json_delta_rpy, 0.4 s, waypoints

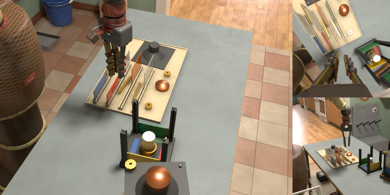R 553 65 207, 1 -1 -100, 97 -25 1, 17. Base. Camera 977 -569 881, -31 62 -72, 88 47 2

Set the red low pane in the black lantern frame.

{"arm": {"position": {"x": -56.5, "y": 49.7, "z": -54.5}, "rotation": {"roll": 0.5, "pitch": 0.0, "yaw": 16.0}}, "base": {"forward": 0.2, "left": 0.0, "turn_left": 0.0}}
